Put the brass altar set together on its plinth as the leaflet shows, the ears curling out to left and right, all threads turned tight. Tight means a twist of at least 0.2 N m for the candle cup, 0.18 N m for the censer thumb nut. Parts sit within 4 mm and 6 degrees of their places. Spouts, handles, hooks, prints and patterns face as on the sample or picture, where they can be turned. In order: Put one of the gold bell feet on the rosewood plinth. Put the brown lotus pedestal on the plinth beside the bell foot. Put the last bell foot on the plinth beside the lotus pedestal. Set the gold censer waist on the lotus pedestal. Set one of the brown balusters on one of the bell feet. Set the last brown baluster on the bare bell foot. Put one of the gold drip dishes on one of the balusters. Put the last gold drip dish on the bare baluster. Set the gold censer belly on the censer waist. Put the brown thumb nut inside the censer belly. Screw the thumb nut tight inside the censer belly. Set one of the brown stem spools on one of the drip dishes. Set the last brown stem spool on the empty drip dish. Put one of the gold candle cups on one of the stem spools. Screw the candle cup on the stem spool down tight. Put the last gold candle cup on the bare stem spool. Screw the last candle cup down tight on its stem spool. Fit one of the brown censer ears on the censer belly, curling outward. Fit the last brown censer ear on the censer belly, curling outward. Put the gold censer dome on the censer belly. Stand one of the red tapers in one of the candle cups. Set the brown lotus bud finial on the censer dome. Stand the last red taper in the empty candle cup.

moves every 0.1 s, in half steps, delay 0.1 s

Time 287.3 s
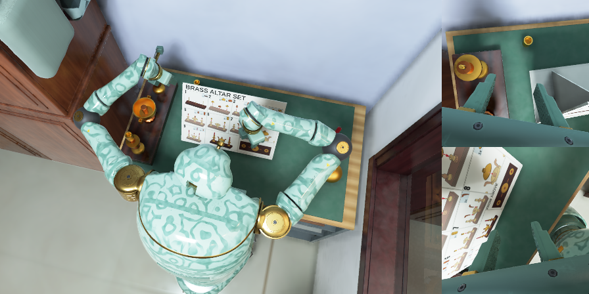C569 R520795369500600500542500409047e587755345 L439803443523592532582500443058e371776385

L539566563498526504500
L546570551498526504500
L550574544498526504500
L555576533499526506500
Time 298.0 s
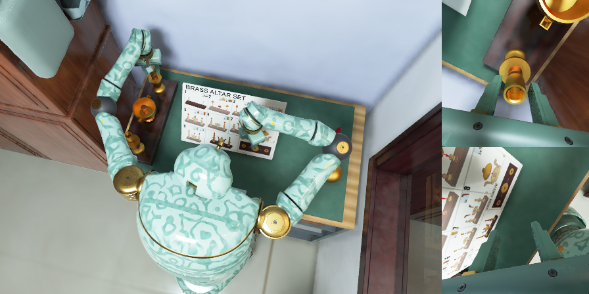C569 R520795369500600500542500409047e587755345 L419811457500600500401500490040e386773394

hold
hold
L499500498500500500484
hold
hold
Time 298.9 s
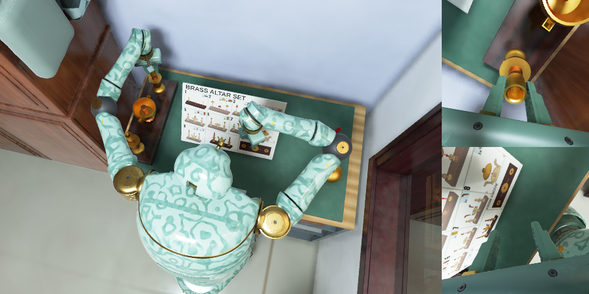C569 R520795369500600500542500409047e587755345 L419811457500600500400500499028e386773394

L501498497500588500500
L501498497500600500500
L501498497500604500500
L499498498500604500500
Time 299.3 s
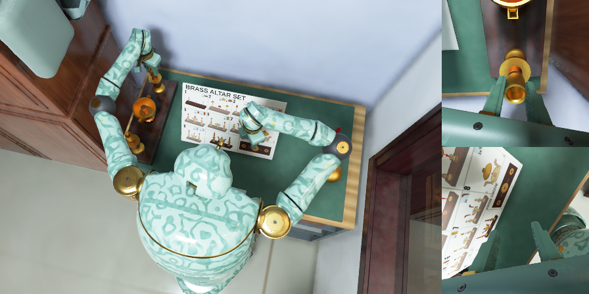C569 R520795369500600500542500409047e587755345 L419811457500600500418500557028e385771394

L499498498500606500500
L499498498500606500500
L501498497500604500500
L501498497500604500500
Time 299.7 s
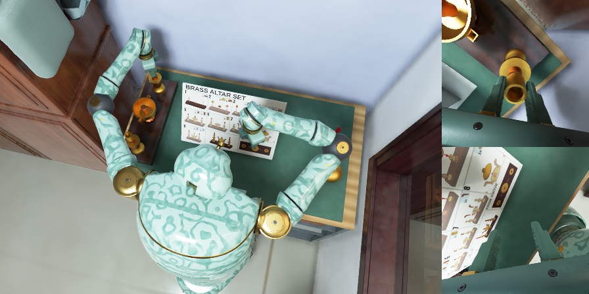C569 R520795369500600500542500409047e587755345 L419811457500600500483500599028e385768394

L499498498500604500500
L499498498500604500500
L499498498500604500500
L500498500500606500500
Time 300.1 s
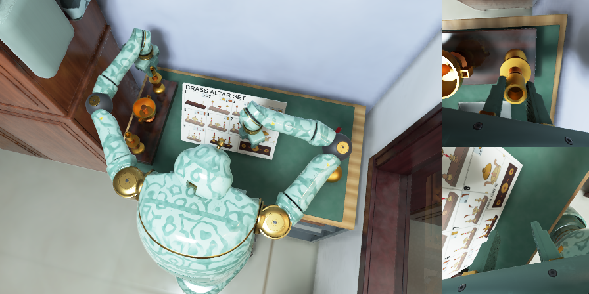C569 R520795369500600500542500409047e587755345 L419811457500600500558500582028e385765393

L502498499500606500500
L502498499500604500500
L500498500500604500500
L499498498500604500500
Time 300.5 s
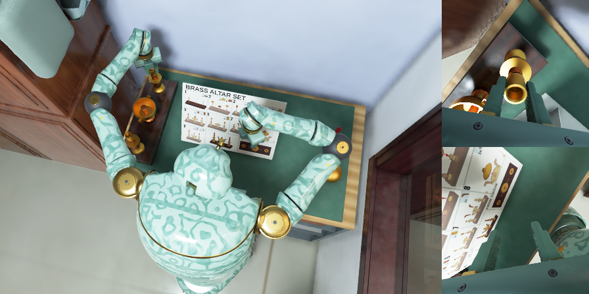C569 R519795369500600500542500409047e586755345 L419811457500600501600500507028e385762393

L499498498500604500500
L502498499500606500500
L502498499500606500500
L502498499500604500500
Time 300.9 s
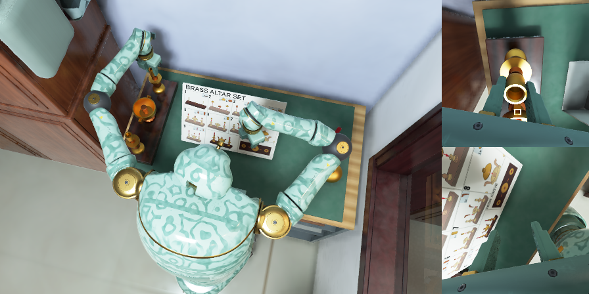C569 R519795369500600500542500409047e587755345 L419811457500600501581500442028e385761393

L502498499500604500500
L502498499500604500500
L502498499500604500500
L502498499500606500500
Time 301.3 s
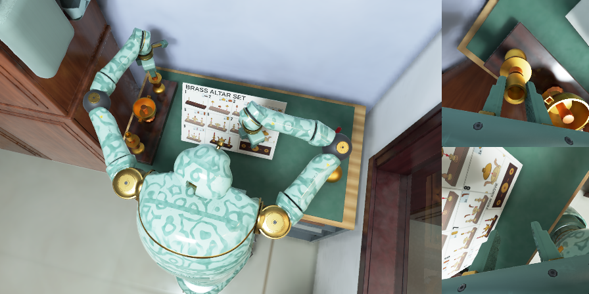C569 R519795369500600500542500409047e586755345 L419812457500600501507501400028e385759392

L502498499500606500500
L502498499500604500500
L502498499500604500500
L502498499500602500500
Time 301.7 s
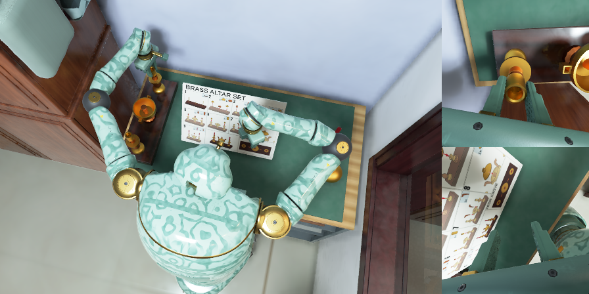C569 R519795369500600500542500409047e587755345 L419812457500600500442500419028e385757392

L502498499500598500500
L502498499500574500500
L502498499500536500500
hold
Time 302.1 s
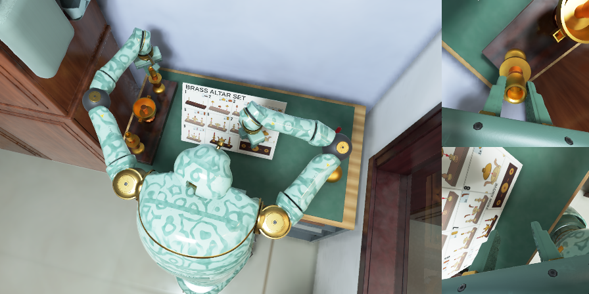C569 R519795369500600500542500409047e587755345 L419812457500600500406500467028e386756392

hold
L501498497500500500512
hold
hold
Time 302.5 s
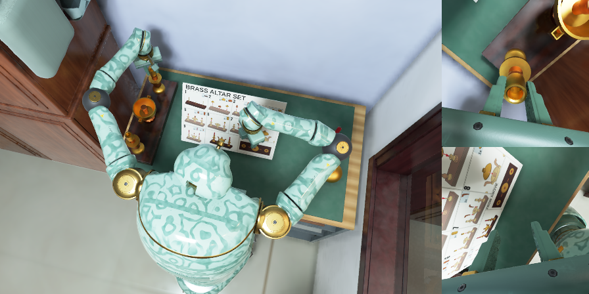C569 R520795369500600500542500409047e587755345 L419812457500600500405500469040e386756392

hold
L500500500500494500500
L500500500500472500500
L499498498500446500500
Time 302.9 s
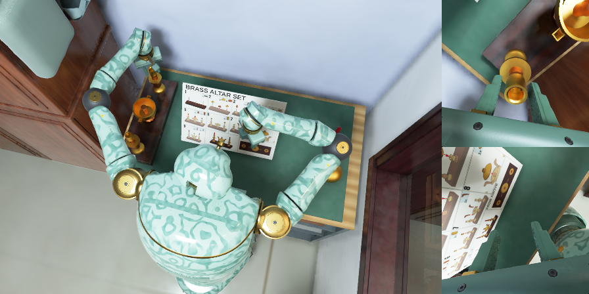C569 R520795369500600500542500409047e587755345 L419812457500600500408500461040e386756392

L499498498500418500500
L499498498500400500500
L500500500500394500500
L500500500500392500500e496518501
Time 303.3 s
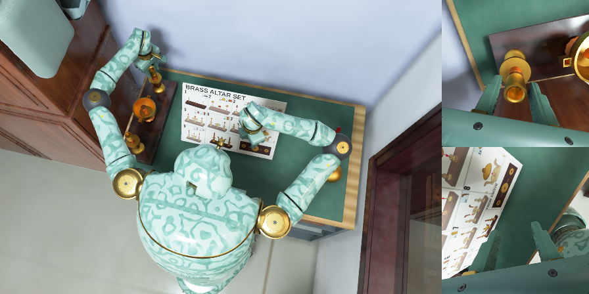C569 R520795369500600500542500409047e587755345 L419812457500600500454500411040e385757392

L499500498500392500500
L499498498500392500500
L502496499500392500500
L501498497500392500500
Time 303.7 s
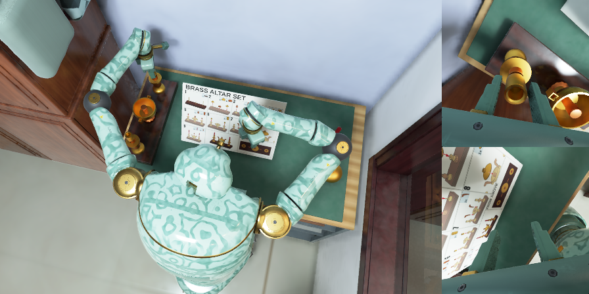C569 R520795369500600500542500409047e587755345 L419811457500600500524500403040e385760393

L499500498500392500500
L497500499500392500500
L500498500500392500500
L502498499500392500500
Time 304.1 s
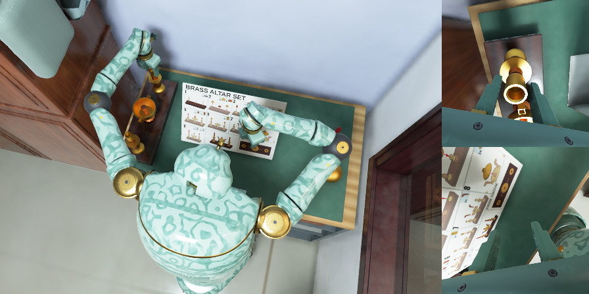C569 R520795369500600500542500409047e587755345 L419811457501600500591500459040e384762393

L499500498498392501500
L499500498498392501500
L500500500501392502500
L501498497501392502500
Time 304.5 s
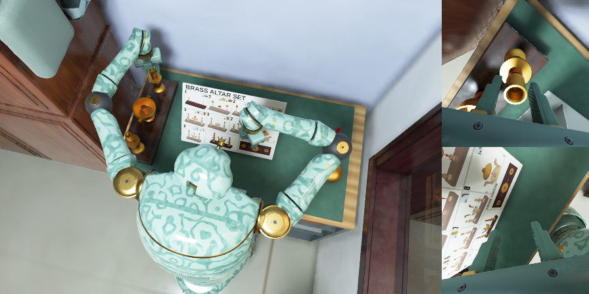C569 R520795369500600500542500409047e587755345 L419812457500600500596500529040e385764393

L501498497500392500500
L499500498500392500500
L500500500500392500500
L500498500500392500500
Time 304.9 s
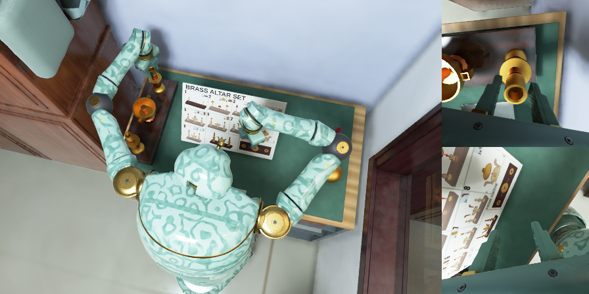C569 R520795369500600500542500409047e587755345 L419812457500600500545500589040e384766393

L501498497500392500500
L499498498500392500500
L499500498500392500500
L500498500500392500500
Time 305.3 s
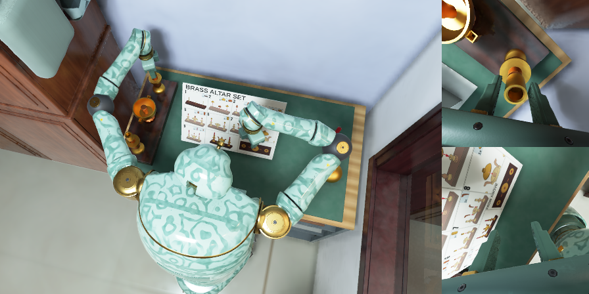C569 R520795369500600500542500409047e587755345 L419812457500600500466500594040e385768393

L501498497500392500500
L501498497500392500500
L499500498500396500500
L500500500500408500500
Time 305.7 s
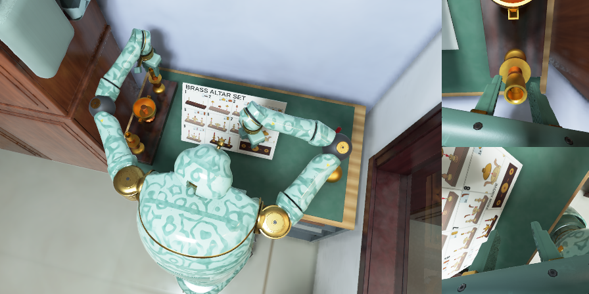C569 R520795369500600500542500409047e587755345 L419811457500600501405500531040e385772394

L502500499500444500500
L502498499500480500500
hold
hold
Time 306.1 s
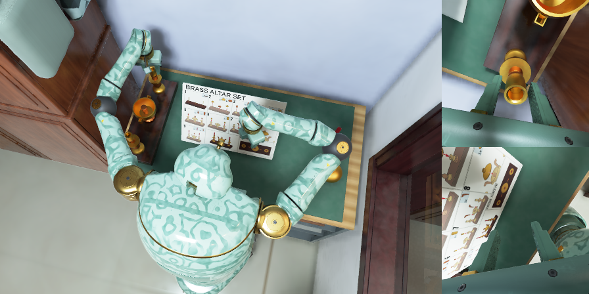C569 R520795369500600500542500409047e587755345 L419812457500600500400500506040e386773394

L499498498500502500484
hold
hold
hold
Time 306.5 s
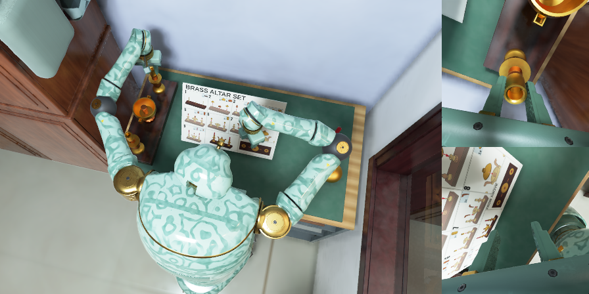C569 R520795369500600500542500409047e587755345 L419812457500600500400500506028e386773394

L500500500500504500500
L500500500500526500494
L499500498500554500500
L499500498500582500500
L501500497500600500500
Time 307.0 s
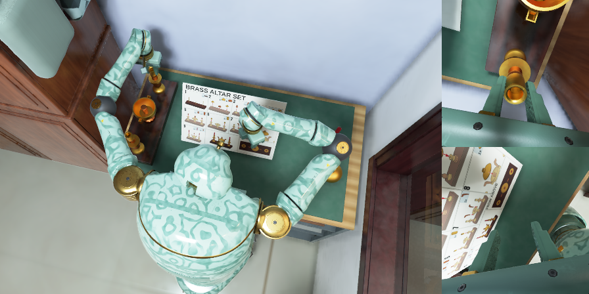C569 R520795368500600500542500409047e587755345 L419812457500600500404500526028e385772394

L502500499500606500500
L502500499500608500500
L501500497500608500500
L499500498500608500500
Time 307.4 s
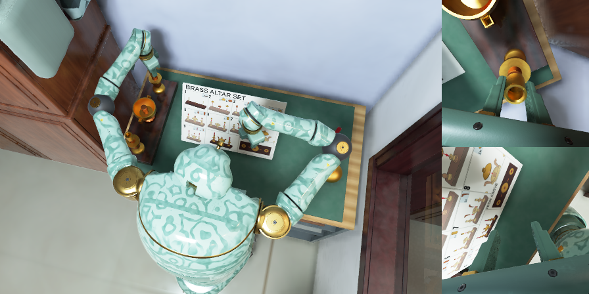C569 R519795368500600500542500409047e586755345 L419812457500600501459499591028e385768393

L501500497500608500500
L502500499500608500500
L502500499500608500500
L502500499500608500500
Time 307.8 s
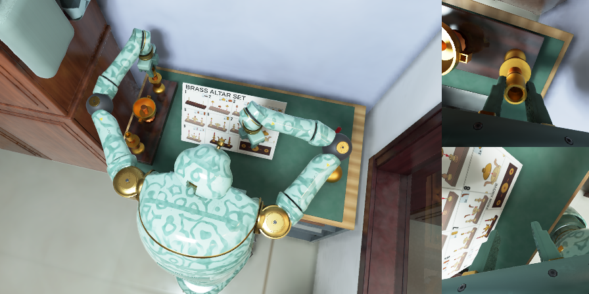C569 R520795369500600500542500409047e587755345 L419812457500600501528499596028e385766393

L501500497500608500500
L501500497500608500500
L501500497500608500500
L501500497500608500500
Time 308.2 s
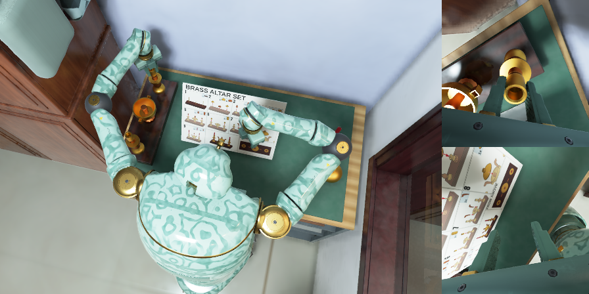C569 R520795369500600500542500409047e587755345 L419812457500600501593500536028e384763393

L502500499500608500500
L502500499500608500500
L501500497500608500500
L501500497500608500500
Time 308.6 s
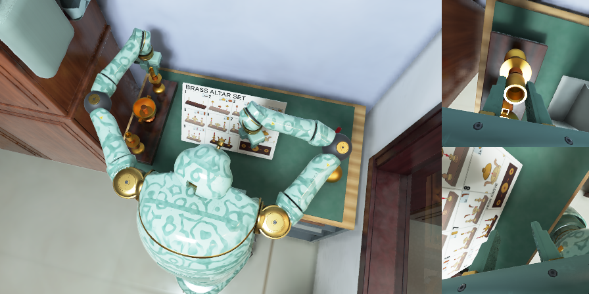C569 R519795368500600500542500409047e587755345 L419812457500600501590500457028e385761393

L501500497500608500500
L501500497500608500500
L502500499500608500500
L502500499500610500500
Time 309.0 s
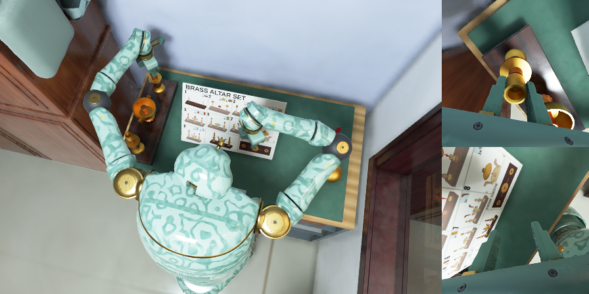C569 R520795369500600500542500409047e587755345 L419812457500600500531500405028e385759393

L500500500500610500500
L499500498500608500500
L499500498500608500500
L502500499500606500500
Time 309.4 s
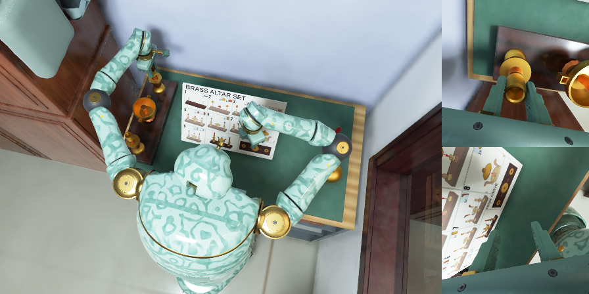C569 R520795369500600500542500409047e587755345 L419812457500600500452500412028e385757392

L502500499500604500500
L502500499500594500500
L500500500500558500500
hold
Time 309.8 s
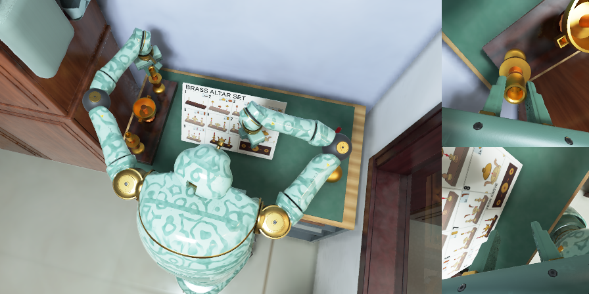C569 R520795369500600500542500409047e587755345 L419812457500600500408500460028e385756392

hold
hold
L502500499500500500512
hold
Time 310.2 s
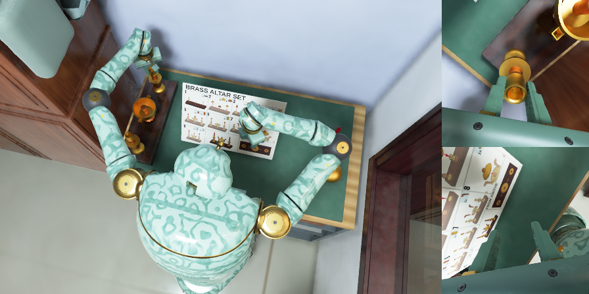C569 R520795368500600500542500409047e587755345 L419812457500600500405500469028e386756392

hold
L499498498
L499498498500484500500
L499498498500458500500
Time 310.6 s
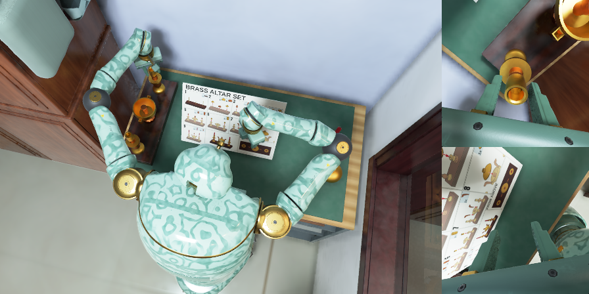C569 R520795369500600500542500409047e587755345 L419812457500600500406500467040e386756392

L500498500500432500500
L500498500500410500500
L499498498500396500500
L499500498500392500500
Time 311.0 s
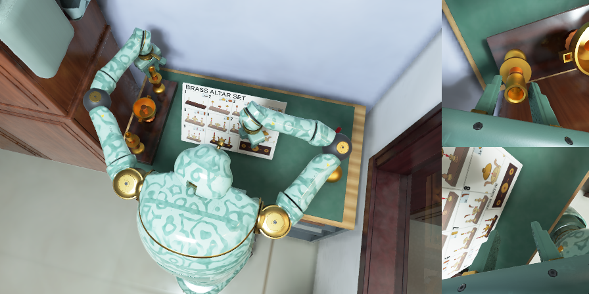C569 R520795369500600500542500409047e587755345 L419812457500600500437500422040e386757392

L499500498500392500500
L500498500501392502500
L502498499501392502500
L501500497500392500500
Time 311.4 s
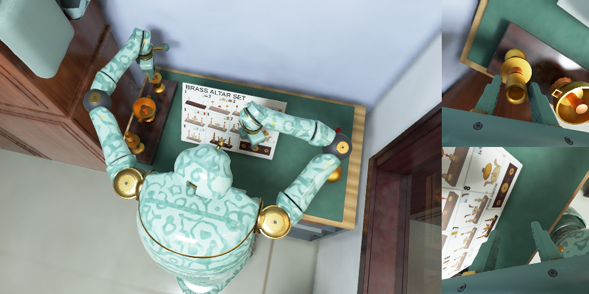C569 R520795369500600500542500409047e587755345 L419812457500600500524500403040e385759393

L499500498502392499500
L499498498500392500500
L499498498500392500500
L500498500500392500500e497518499
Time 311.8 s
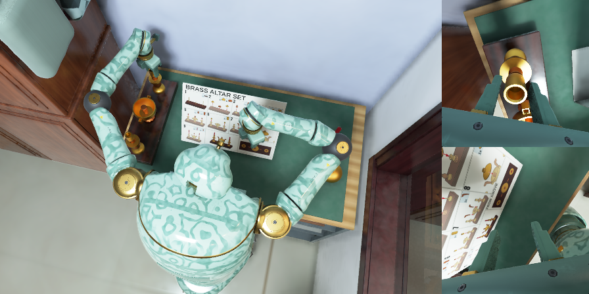C569 R520795369500600500542500409047e587755345 L419812457500600500587500451040e385761393

L500500500500392500500
L499500498500392500500
L499498498500392500500
L501498497500392500500
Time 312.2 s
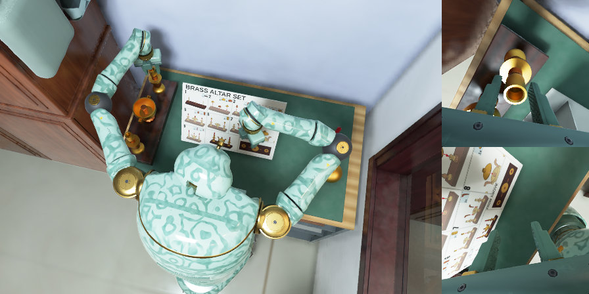C569 R520795369500600500542500409047e587755345 L419812457500600500596499529040e384764393

L502500499498392501500
L500500500498392501500
L500498500500392500500
L499498498500392500500
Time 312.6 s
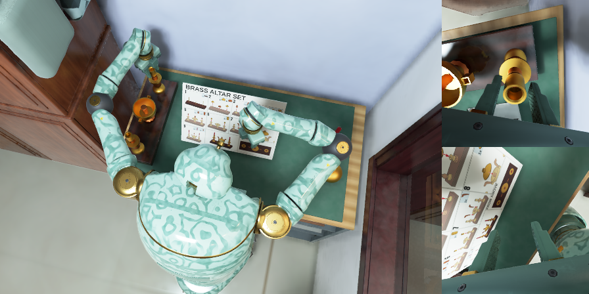C569 R520795369500600500542500409047e587755345 L419812457500600500553500585040e385766393

L499500498500392500500
L501500497500392500500
L501500497498392501500
L499498498498392501500
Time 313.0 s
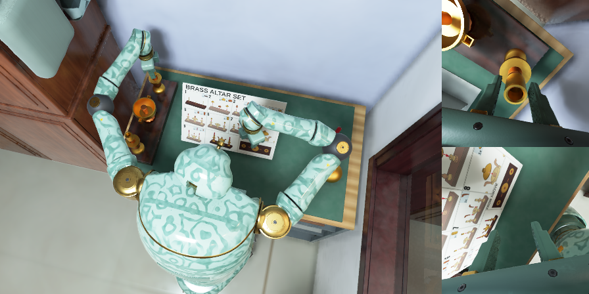C569 R520795369500600500542500409047e587755345 L419812457500600500465500594040e385769394

L500498500500392500500
L500498500500392500500
L501498497500394500500
L501500497500400500500
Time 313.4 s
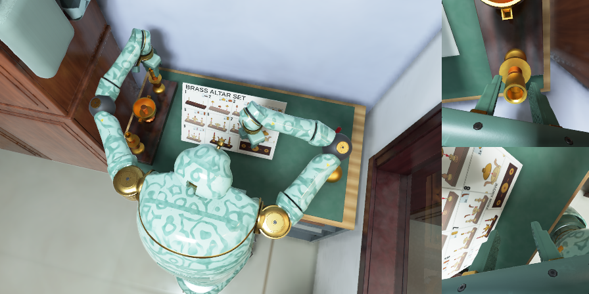C569 R520795369500600500542500409047e587755345 L419812457500600500408500540040e385771394

L499500498500424500500
L500500500500464500500
hold
L501498497500500500500
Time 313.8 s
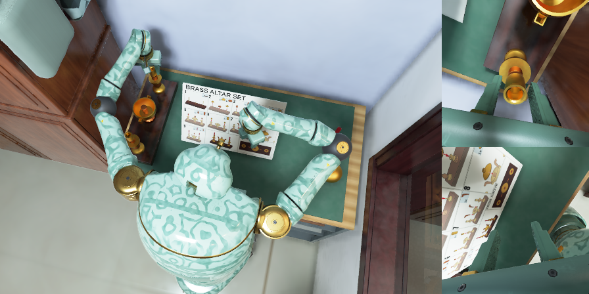C569 R520795369500600500542500409047e587755345 L419812457500600500400500506040e385773394

hold
hold
L500498500500500500483
hold
hold
